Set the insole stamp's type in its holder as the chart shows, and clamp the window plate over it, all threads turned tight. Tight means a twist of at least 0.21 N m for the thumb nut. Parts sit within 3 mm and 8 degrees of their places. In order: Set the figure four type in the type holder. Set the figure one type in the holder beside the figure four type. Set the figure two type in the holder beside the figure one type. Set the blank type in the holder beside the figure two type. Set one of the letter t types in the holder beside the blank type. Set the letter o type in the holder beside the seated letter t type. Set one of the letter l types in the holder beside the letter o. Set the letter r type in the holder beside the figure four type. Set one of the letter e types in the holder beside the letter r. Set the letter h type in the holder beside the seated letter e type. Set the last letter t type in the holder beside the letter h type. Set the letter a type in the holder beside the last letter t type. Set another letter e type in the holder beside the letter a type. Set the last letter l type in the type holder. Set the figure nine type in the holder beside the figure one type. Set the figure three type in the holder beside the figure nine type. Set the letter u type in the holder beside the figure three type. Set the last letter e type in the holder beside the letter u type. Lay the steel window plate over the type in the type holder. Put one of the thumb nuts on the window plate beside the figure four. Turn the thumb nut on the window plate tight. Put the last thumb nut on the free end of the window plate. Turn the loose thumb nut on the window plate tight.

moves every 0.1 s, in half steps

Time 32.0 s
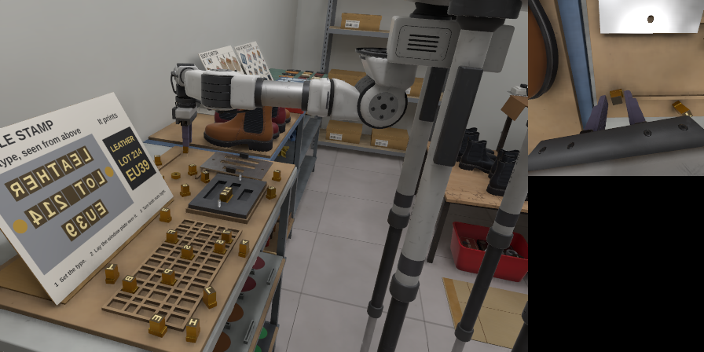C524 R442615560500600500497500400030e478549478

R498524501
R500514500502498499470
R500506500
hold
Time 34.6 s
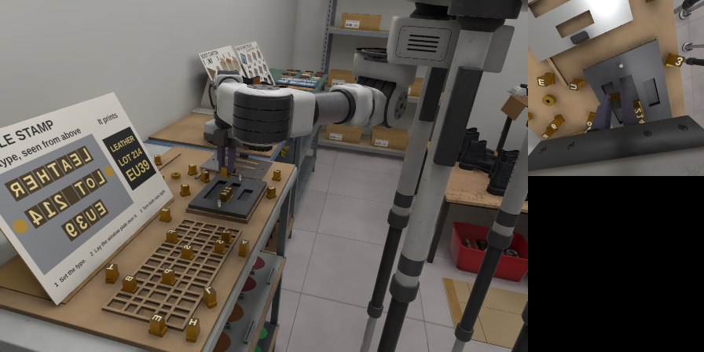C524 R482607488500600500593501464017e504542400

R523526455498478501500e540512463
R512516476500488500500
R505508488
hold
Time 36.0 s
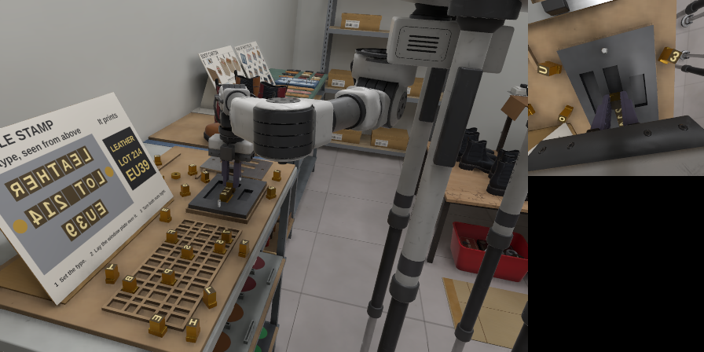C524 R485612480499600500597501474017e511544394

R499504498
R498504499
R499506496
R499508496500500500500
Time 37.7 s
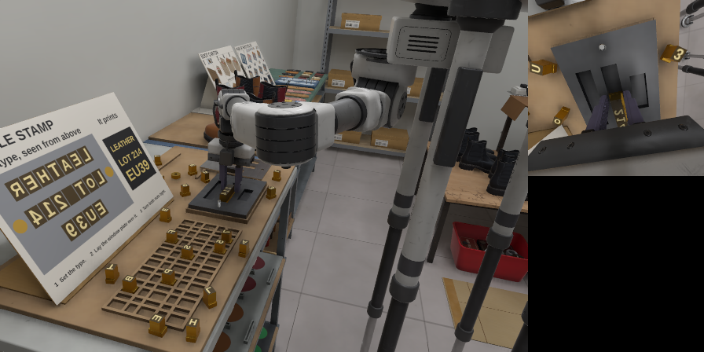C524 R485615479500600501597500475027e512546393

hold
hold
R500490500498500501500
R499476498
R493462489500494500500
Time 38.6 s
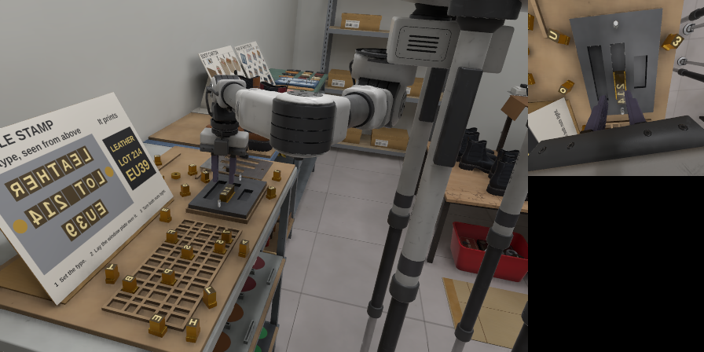C524 R480605470499600500600501492030e519540388

R445498407501444504500
R441500402501440504500
R441500400501438504500e544510478
R440500398501440504500
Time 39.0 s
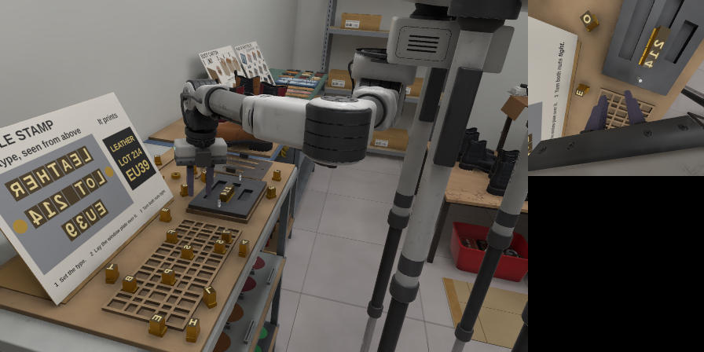C524 R467605449496600500593503536030e530541382

R440500398503440503500
R441500400503440503500
R441500400503440503500
R441500400503440503500
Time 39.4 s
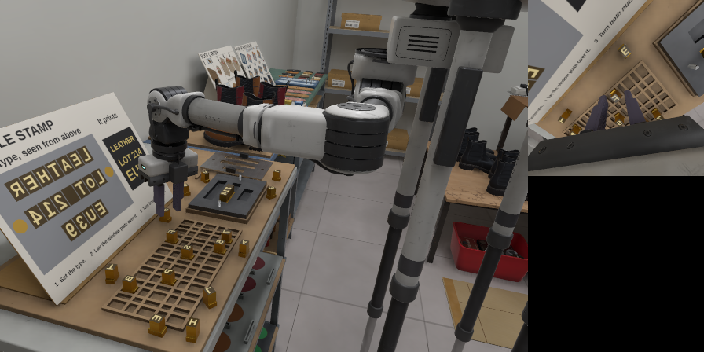C524 R454605427494600501567504574030e535542380

R441502400503440503500
R441506402503440503500
R442512403503442503500
R447518417503450503500
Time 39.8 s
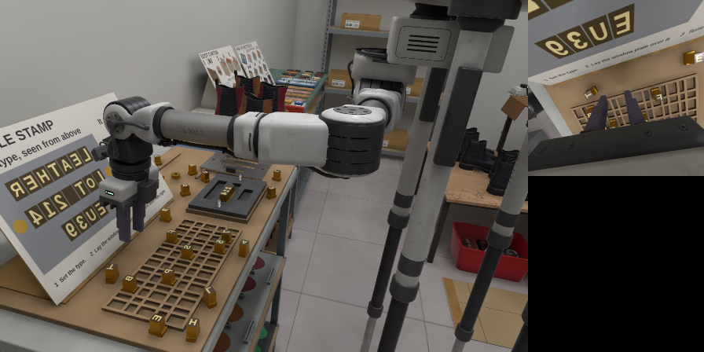C524 R441606405492600501528502596030e533543381

R456522435503460503500
R471520458501474504500
R484514479501486502500
R494506491
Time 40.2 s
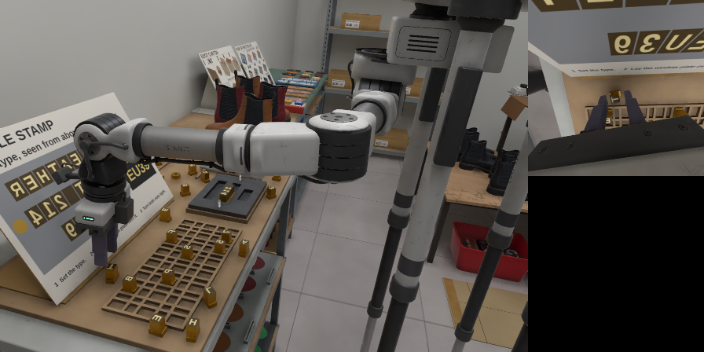C524 R434610395490599501506500600030e530546382

hold
hold
hold
hold
R504506499
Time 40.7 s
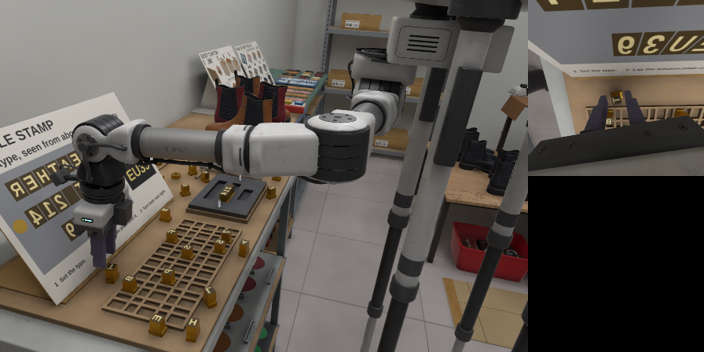C524 R434610394490599501506500600030e530546382

R509514496500498500500
R505526497
R500532500
R497526503
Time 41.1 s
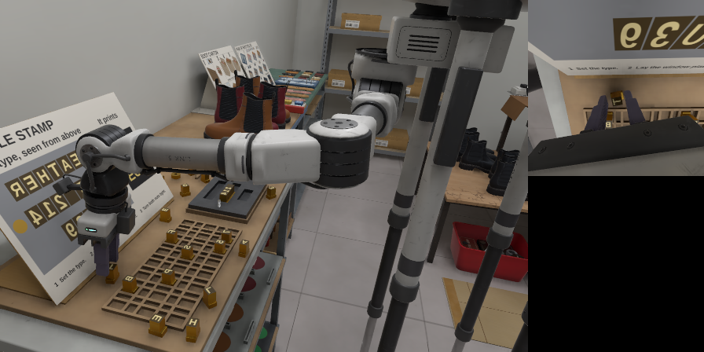C524 R435614393490599501505500600030e530549382

R498516501501500502470
R500508500
hold
hold
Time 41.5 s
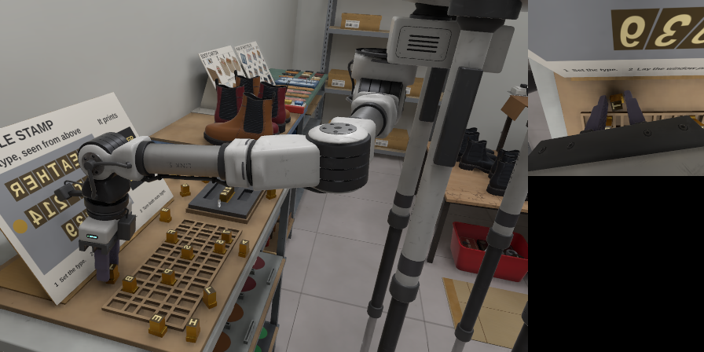C524 R435617394489599501505500600030e531550382

hold
hold
R500496500
R502480499
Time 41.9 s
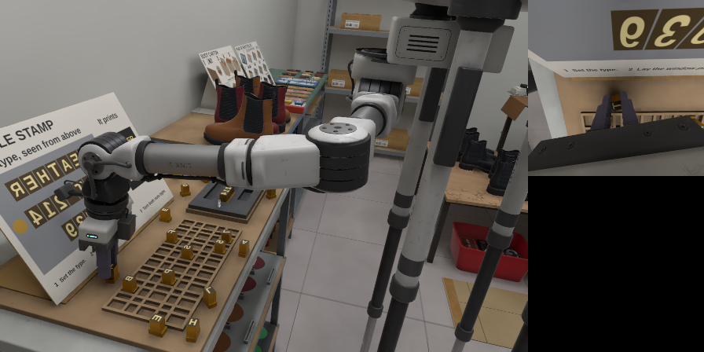C524 R435617394489599501505500600017e531550382

R505460503499502498500
R515444517499510498500e511478495
R526438535499520498500
R538454560498534499500
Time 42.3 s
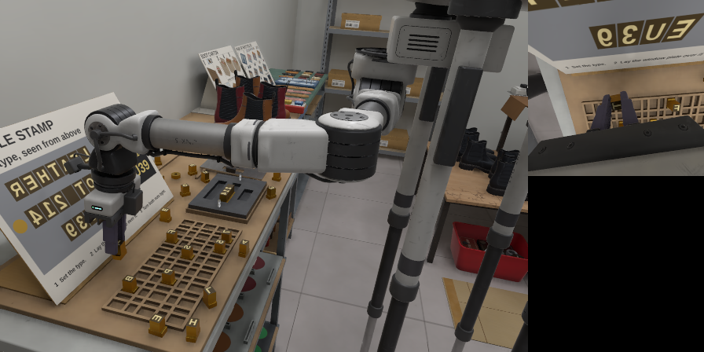C524 R439605399490600501516501599017e533545381

R548474583498546499500
R555490599499554496500
R557498607501558496500
R558500611501560496500
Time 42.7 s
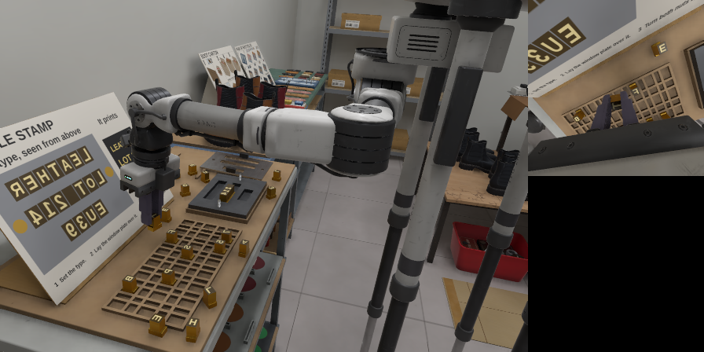C524 R451603421493600503554501584017e536542379

R560500611501562498500
R560498613501562498500
R560498613501560498500
R560500611501560498500e470506512
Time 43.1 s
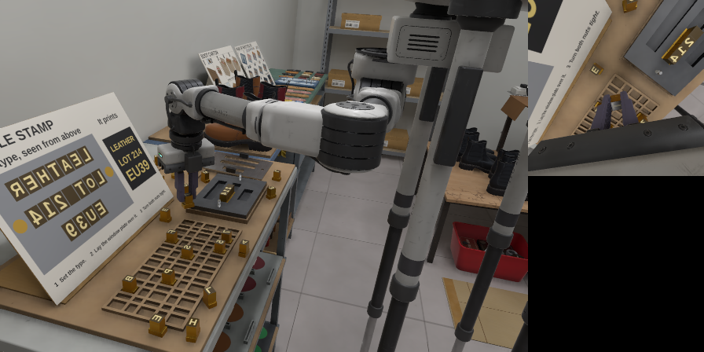C524 R464603445496600505586500551017e534541380

R560500611502562499500e463510516
R558500611504562499500e457510517
R557498609504560499500e448506524
R557500607504558499500e442508530
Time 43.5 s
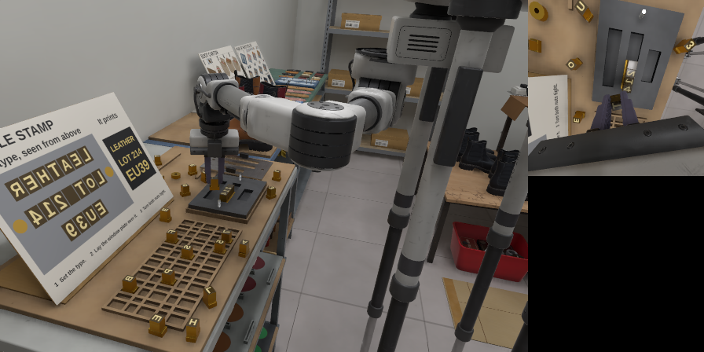C524 R477603469500600508600500507017e524543385

R555502601504556501500
R544508582504546501500
R532516558502532499500
R518526530502518499500
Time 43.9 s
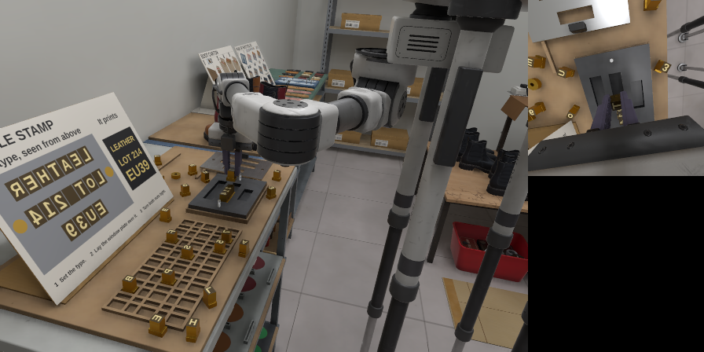C524 R486606485502600509597500477017e513545392

R507534511502508499500
R500528500
R499516496
R499506496
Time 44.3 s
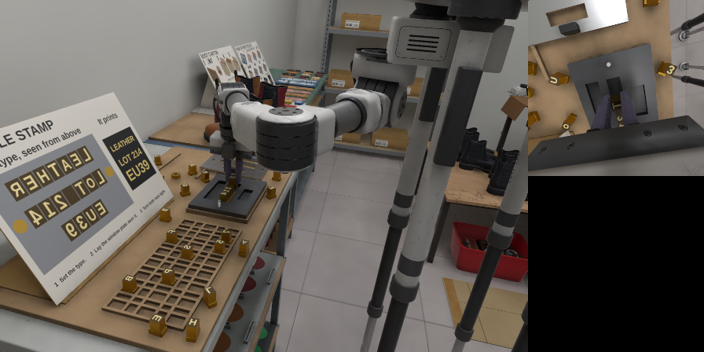C524 R487611485503599510597500475017e512548393

hold
R500500500
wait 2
R500502500
R500506500
R500506500
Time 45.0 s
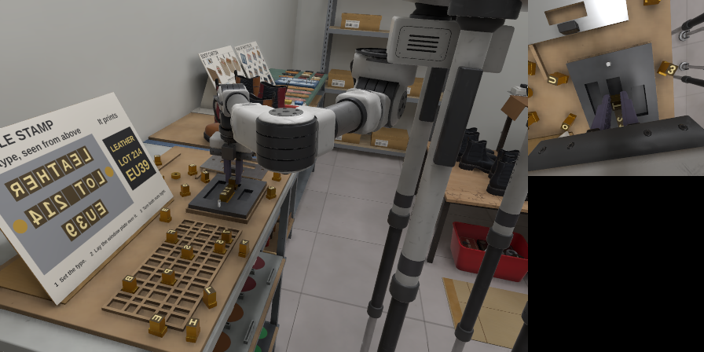C524 R487612485503599510597500475017e512548393

R500504500
R500502500
R501502498
R501504498
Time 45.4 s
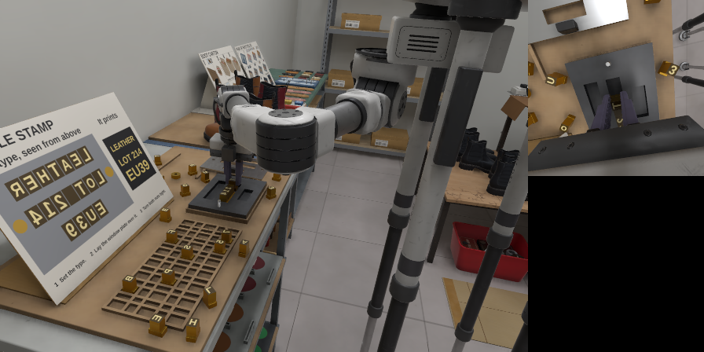C524 R487613485503599510597500475017e512549393

R498504499
R498504499500502500500
R499506496
R499508496
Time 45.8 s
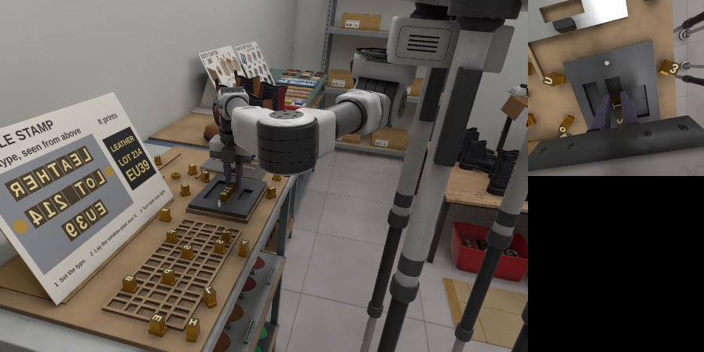C524 R486614484503599510597500474017e513549392

R499510496
R499508496
R500500500
hold
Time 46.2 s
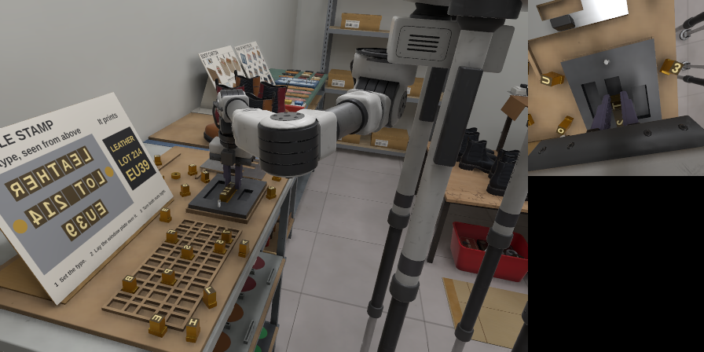C524 R486615484503599510597500474017e513550392

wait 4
R499500498500500500510
hold
hold
hold
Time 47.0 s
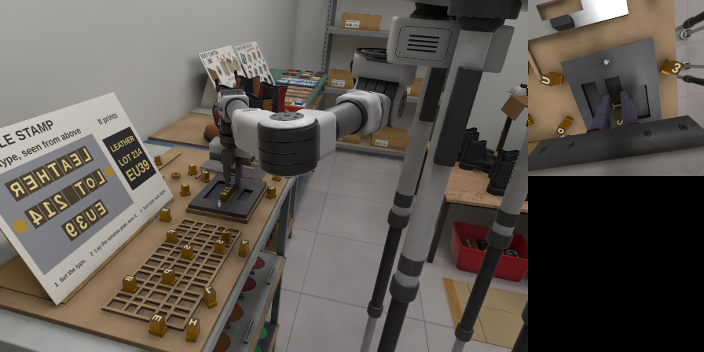C524 R486615484503599510597500474021e513550392

hold
hold
hold
R500492500
R499478498
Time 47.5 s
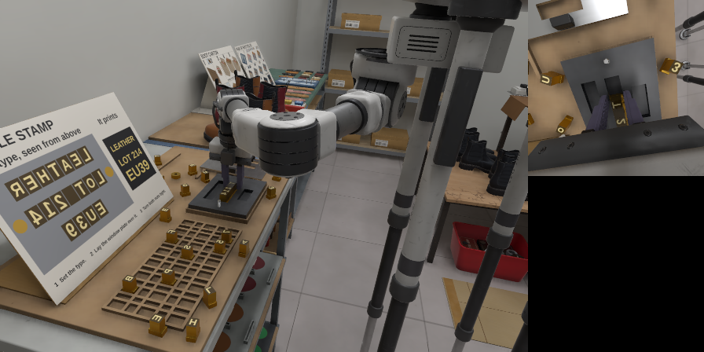C524 R486614484503599510597500474027e513549392

R493466496498496501500
R480458495498488501503
R460464496496476499500
R437478496493464498500
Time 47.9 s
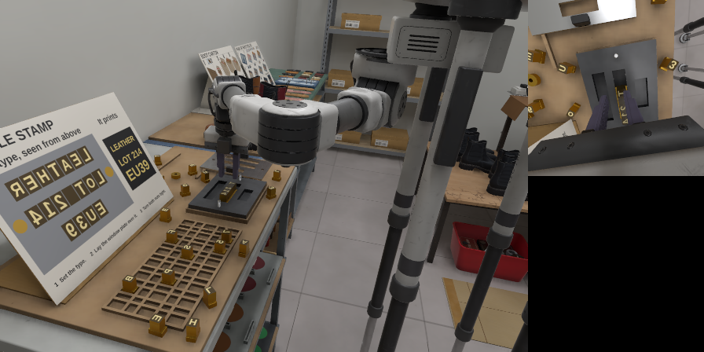C524 R482606483502600508599500484027e512544393

R415496497491452498500
R401510499489442499500
R404520498490444501500
R421524498492454502500
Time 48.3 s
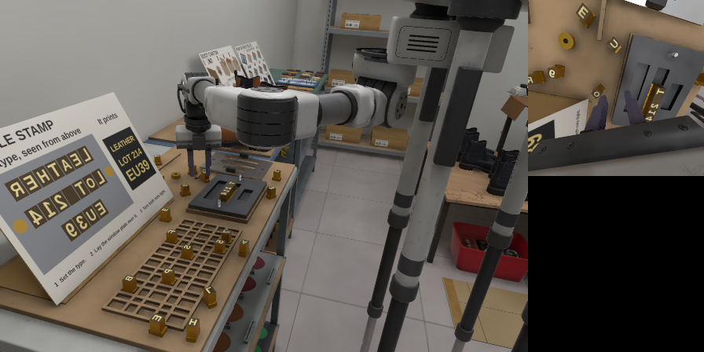C524 R462607483501600502597499523030e503542401

R446520499496468501500
R471514499498482501500
R487508499499492502500
hold
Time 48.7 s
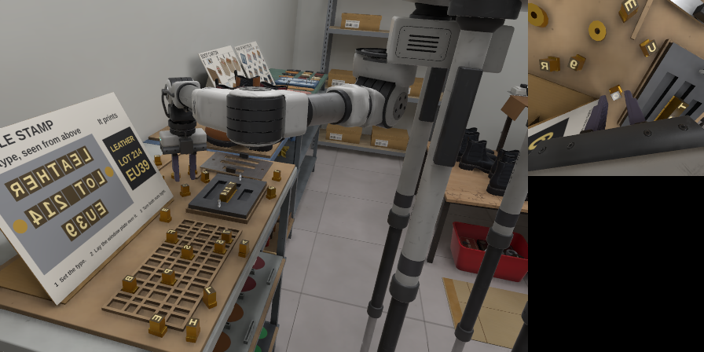C524 R454610482500600500592500539030e500543405

hold
R500500500
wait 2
R500502500500498500500
R500506500500488500500
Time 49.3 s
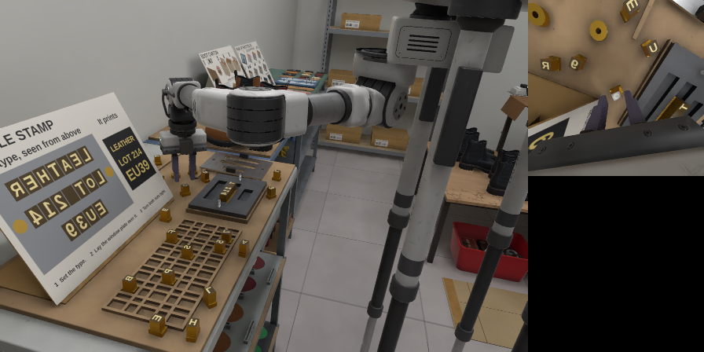C524 R454611482500600500592500539030e500543405

R498514501500476500500
R498524501500470500500
R498530501500470500500
R498526501500482500500
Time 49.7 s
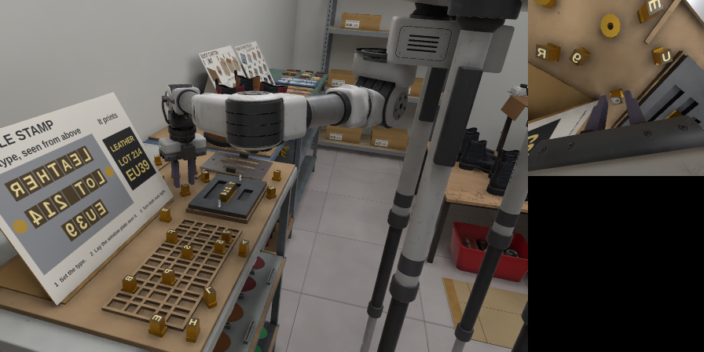C524 R453615482500600500582500557030e499545405

R501518502500494500470
hold
hold
hold
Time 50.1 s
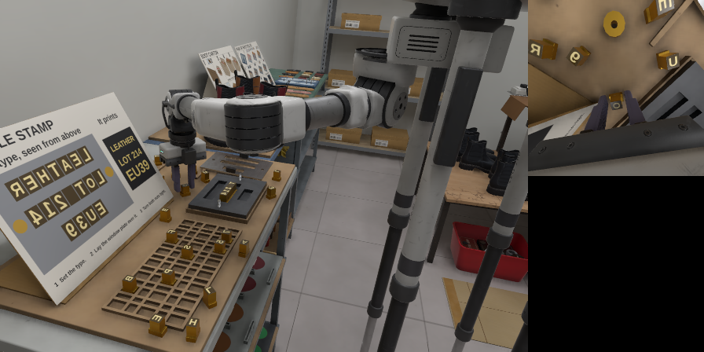C524 R454618483500600500581500559030e499546405

hold
hold
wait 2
R500498500
R500482500e500500500
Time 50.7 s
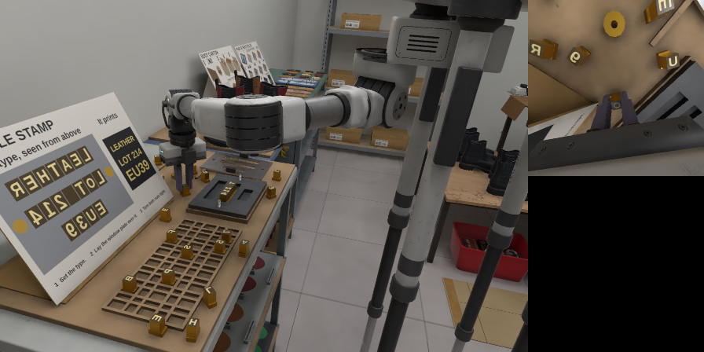C524 R454618483500600500581500559017e499546405

R500464500
R506448500500506500500
R517438504500514500500
R541450508500530500500
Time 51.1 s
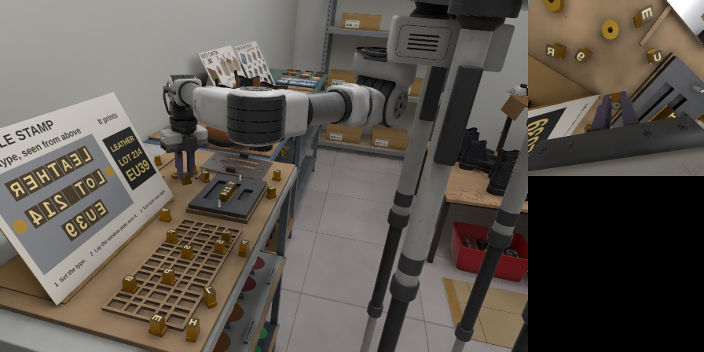C524 R455609483500600500583500556017e500542404

R563472513500546500500
R586488519499564498500
R601498523499576498500
R600508520500574500500
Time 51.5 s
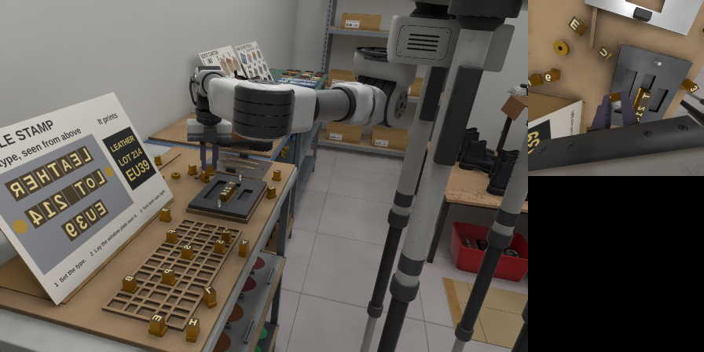C524 R470603486500600500598500520017e503539402

R586518515500564500500
R560528509499546498500
R536532505499528498500
R516526500502514499500
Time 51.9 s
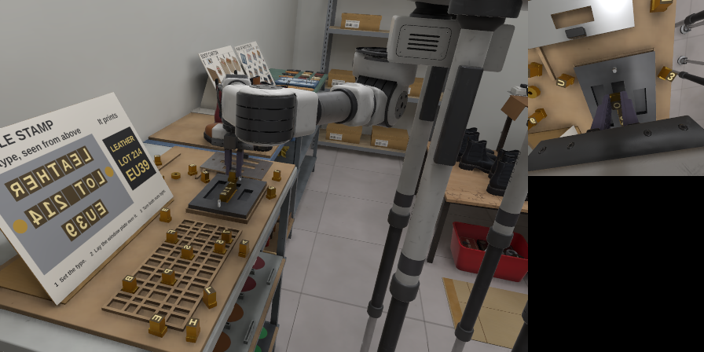C524 R487609489499600499597500476017e504541401

R506516498
R499506498500500500500
hold
R500500500
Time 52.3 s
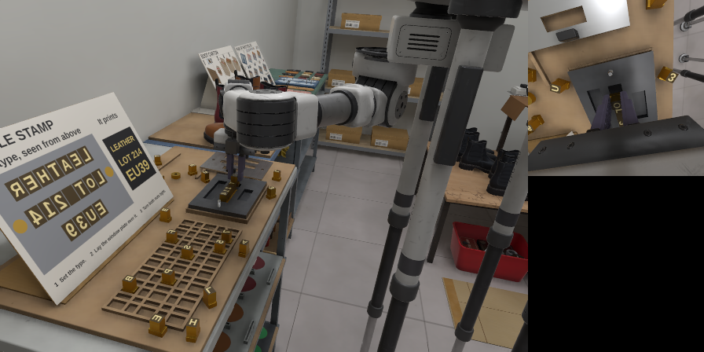C524 R488611489500600500597500474017e504543400

hold
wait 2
R500502500
R499504498
R499504498
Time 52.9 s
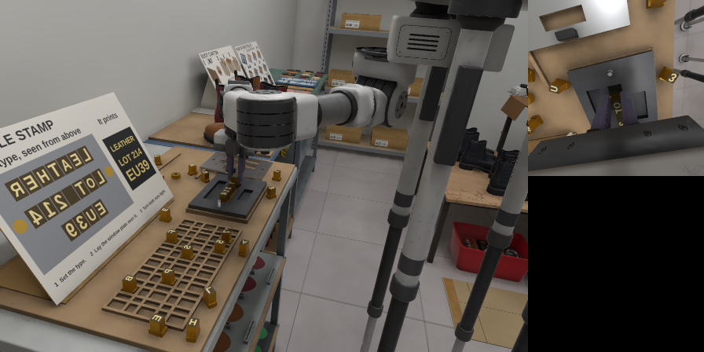C524 R488612488500600500597500474017e504543400

R499504498
Re501508498
R501502498
R501504498
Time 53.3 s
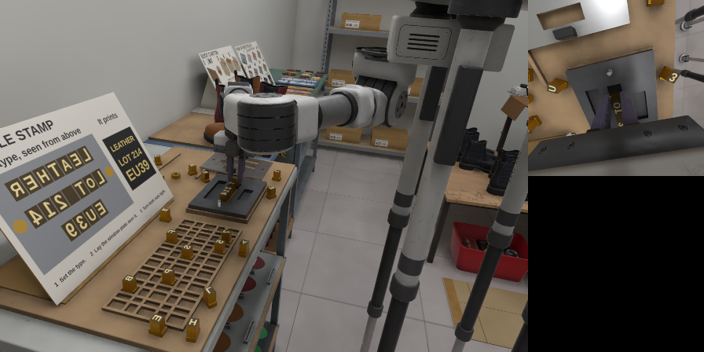C524 R488613488499600500597500474017e504544400

R498504499
R498504499
R499506498
R499508498
